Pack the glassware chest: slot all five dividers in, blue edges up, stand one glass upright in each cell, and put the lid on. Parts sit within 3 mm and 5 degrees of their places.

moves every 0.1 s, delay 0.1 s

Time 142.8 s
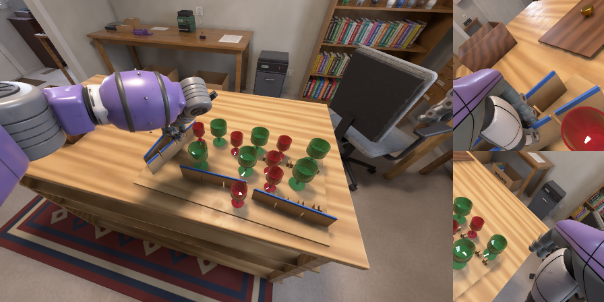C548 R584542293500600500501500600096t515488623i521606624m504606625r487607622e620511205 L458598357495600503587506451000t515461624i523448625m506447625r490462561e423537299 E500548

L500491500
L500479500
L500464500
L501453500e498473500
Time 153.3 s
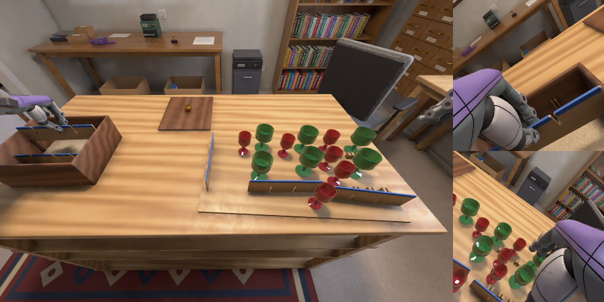C548 R584542293500600500501500600096t515488623i521606624m504606625r487607622e620511205 L368585355499600507507507401000t515461624i524448625m506447625r490462561e377530254 E500548

L499501500
L499501500500499500500
L500501500500497500500
L500501500
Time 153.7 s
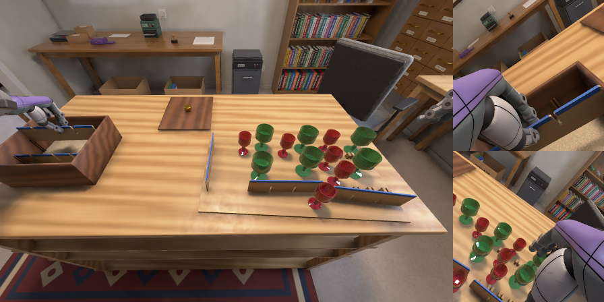C548 R584542293500600500501500600096t515488623i521606624m504606625r487607622e620511205 L368585355499600507507507401000t515461624i524448625m506447625r490462561e377531254 E500548

L500501500500499501500
L501502500500501502500
hold
L501501500500501500500
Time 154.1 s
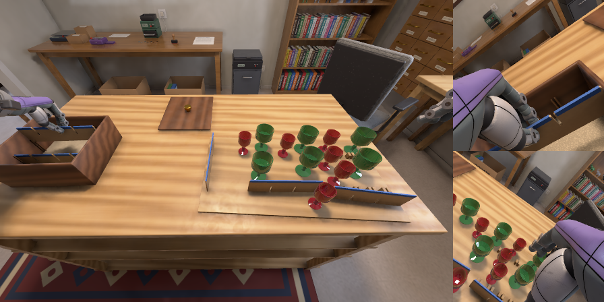C548 R584542293500600500501500600096t515488623i521606624m504606625r487607622e620511205 L368586355497600507508508401000t515461624i524448625m506447625r490462561e377531254 E500548

hold
hold
L500505500
L500511500
